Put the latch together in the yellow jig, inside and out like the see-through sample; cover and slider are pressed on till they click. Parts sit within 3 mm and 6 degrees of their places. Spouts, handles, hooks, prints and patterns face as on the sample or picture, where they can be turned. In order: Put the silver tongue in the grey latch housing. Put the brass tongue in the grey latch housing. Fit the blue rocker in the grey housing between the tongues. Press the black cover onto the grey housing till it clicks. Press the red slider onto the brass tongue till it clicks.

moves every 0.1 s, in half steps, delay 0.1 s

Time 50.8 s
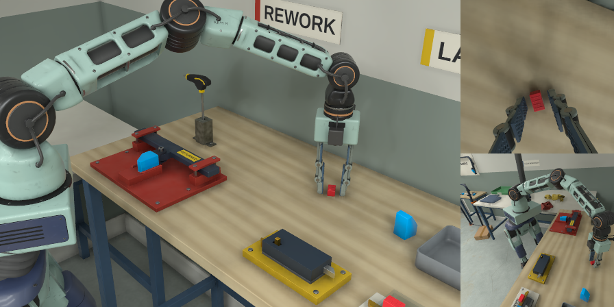C527 R560659524500600500597500476035e477561521

hold
hold
hold
hold
hold
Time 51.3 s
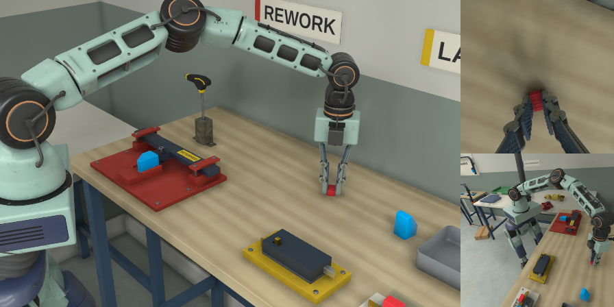C527 R560659524500600500597500476017e477561521

hold
R500488500
R500470498
R495444493500498500500
R489426484500494500500
R478416463500484500500
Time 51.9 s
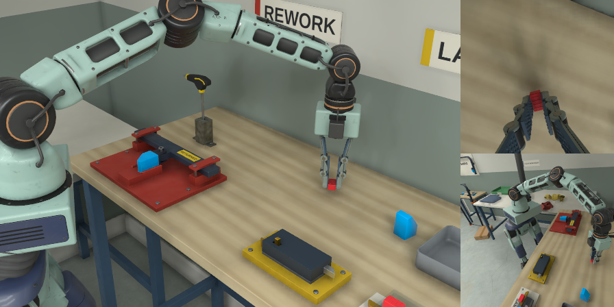C527 R560653524500600500597500477017e476557521

R468422443500476500500
R457442425500468502500e466430486
R447466411498462502500
R444488404498458502500
R444496398498456502500
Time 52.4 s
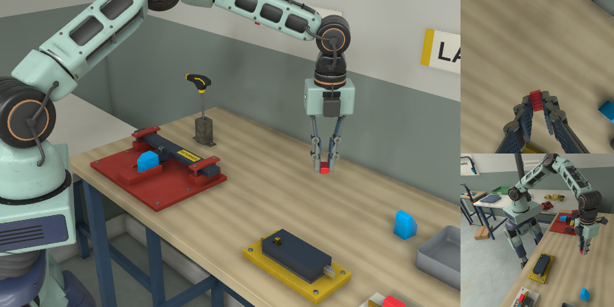C527 R550636508500600501600500501017e467538517

R443500400498456502500
R441500402498456502500
R443500402498458500500
R445500402498458500500
R447500411498462502500
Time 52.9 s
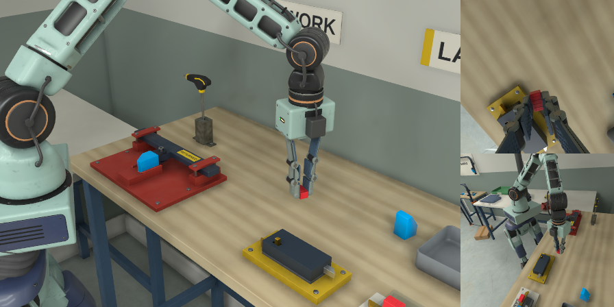C527 R534635481500600500591500541017e461523505

R454502420498466502500
R465508439500472502500
R475516457500480502500
R488526477
R496530491498496500500
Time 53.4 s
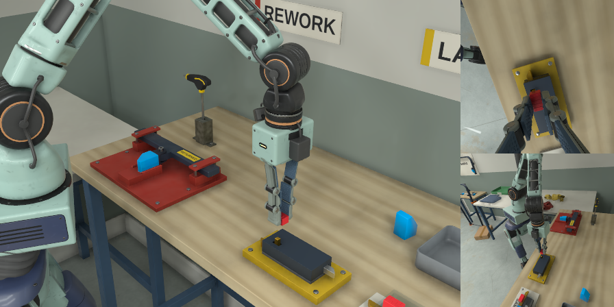C527 R523637462499600500575500566017e459516493

R498524498
R502514500
hold
hold
R500500500
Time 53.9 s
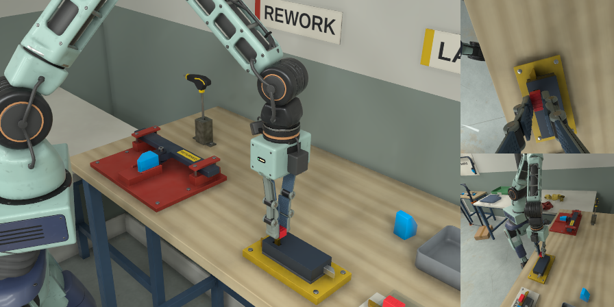C527 R523642461499600499574501567017e461518493

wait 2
R500502500
R500506500
R500512500e507510505
R500516500e509512506
R500518500
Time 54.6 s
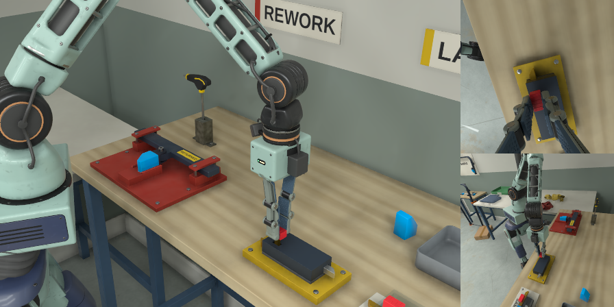C527 R522644461499600499574501567017e462519494

R500516500
R500512500
R500508500
R500506500
hold
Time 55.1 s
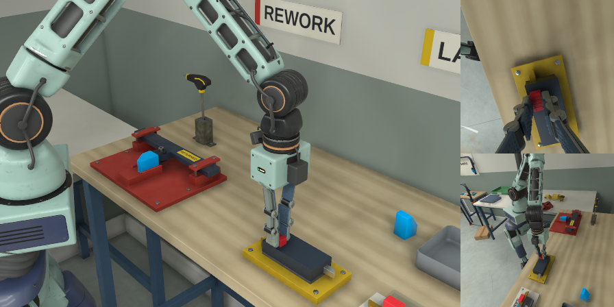C527 R523647461499600499574501567017e464521494

hold
R500508500
R500514500
R500520500
R500526500
R500528500
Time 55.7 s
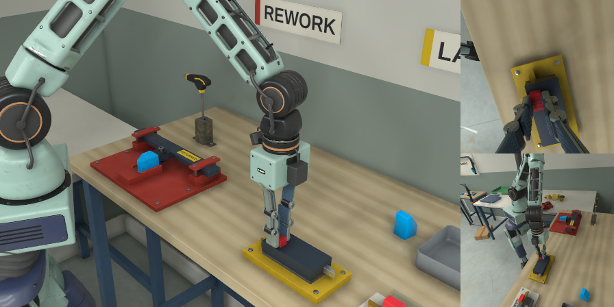C527 R523647461500600499574500567017e464521494

R500530500
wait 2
R500522500
R500516500
R500506500
R500500500
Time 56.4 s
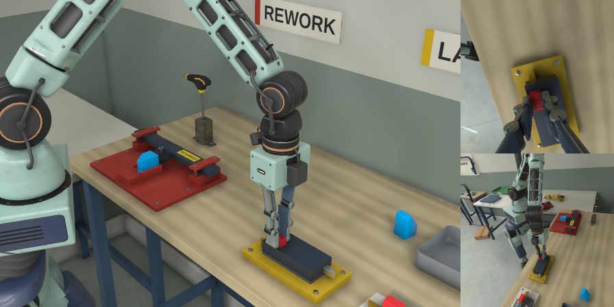C527 R522648461500600500574501567017e464521494

R500494500
R500492500
hold
hold
hold
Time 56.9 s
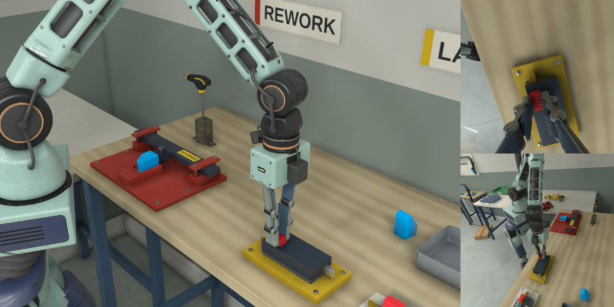C527 R522647461499600499574501567017e464520494

R500500500
R498504502
R498504502
R500502500500500500511
hold
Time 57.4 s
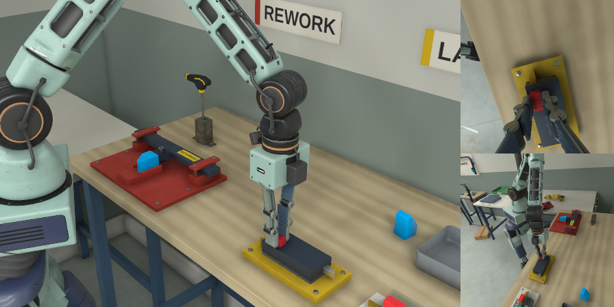C527 R522647461500600499574501567017e464520494

hold
hold
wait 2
R500494500
R500484500
R498468500
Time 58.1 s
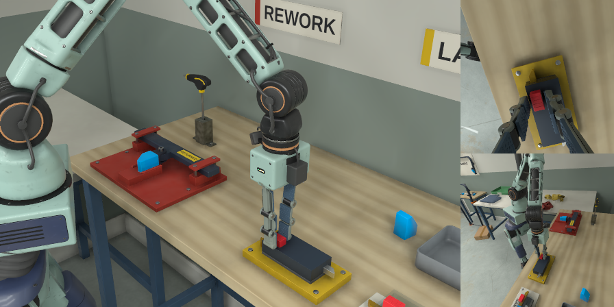C527 R522647461499600499574501567028e464520494

R500454500500500500504
R506442501
R514436501500500500514
R527432497
R537436497500500502519e502500500
